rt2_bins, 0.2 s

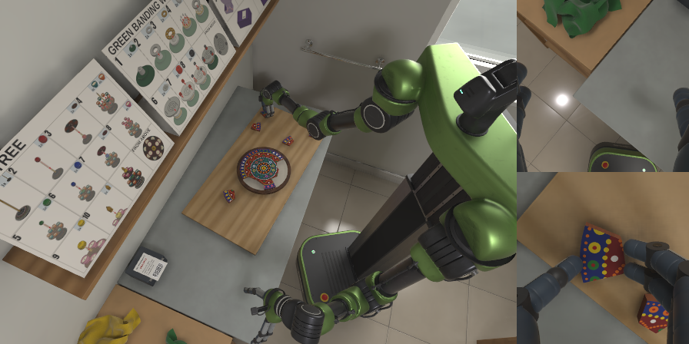R 352 -792 38, 0 1 -100, -27 96 1, 37, tips 0 -27 145, 12 27 147, -12 26 146. L 575 258 316, 57 4 -82, 7 -100 0, 126, tips 0 75 145, 12 -74 147, -12 -74 147. Base. Camera 579 374 1357, -8 -51 -86, -99 15 0

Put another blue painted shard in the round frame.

0 128 128 128 128 128 128 199 128 130 128 128 126 128 128 125 128 128 128 128 128 128 128 0 128 128 128 128 128 128 128 128 128 128 128 128
